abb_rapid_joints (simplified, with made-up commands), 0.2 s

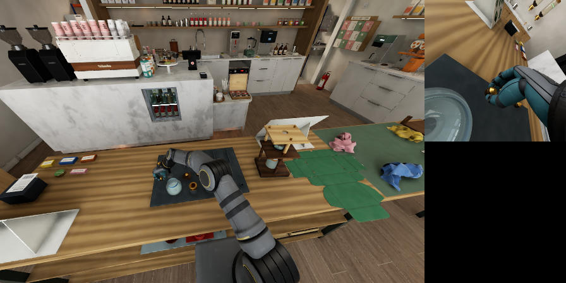R joints -20 66 18 57 21 36 -68, 537 366 871, 1 0 -100, 22 98 0, 12, tips 13 28 104, 20 52 105, 6 53 104. Torso joints 591. Base. Head -9 41. Camera 24 147 1571, 74 -11 -66, -15 -99 0
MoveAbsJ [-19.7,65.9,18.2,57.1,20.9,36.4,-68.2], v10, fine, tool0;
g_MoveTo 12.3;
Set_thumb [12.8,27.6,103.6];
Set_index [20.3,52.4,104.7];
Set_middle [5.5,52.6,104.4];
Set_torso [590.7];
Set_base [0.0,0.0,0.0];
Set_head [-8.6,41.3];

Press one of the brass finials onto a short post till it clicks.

MoveAbsJ [-12.9,52.0,19.0,73.3,23.3,33.5,-67.6], v400, fine, tool0;
g_MoveTo 0.0;
Set_thumb [13.9,40.8,99.4];
Set_index [19.1,45.9,102.8];
Set_middle [5.2,46.0,101.8];
Set_base [0.0,0.2,0.0];
Set_head [-8.5,41.3];
